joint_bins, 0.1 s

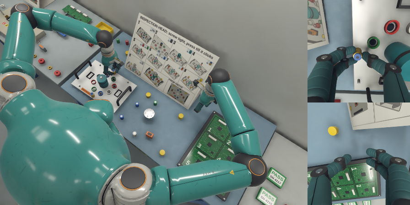R joints 74 65 -61 100 88 -91 59, 469 -254 99, 0 0 -100, 99 -15 0, 30, tips 0 -24 145, 12 23 147, -12 23 147. L joints 81 69 -82 116 -94 75 -115, 396 227 38, -1 1 -100, -100 0 1, 8, tips 0 14 145, 12 -14 146, -12 -9 145. Torso joints 485. Base. Camera 36 -278 897, 36 24 -90, 59 -81 2

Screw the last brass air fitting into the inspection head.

128 128 128 128 128 128 128 60 128 128 128 128 128 128 128 128 128 129 128 128 128 129 129 128 29 128 130 128 128 126 128 128 126 128 128 128 128 128
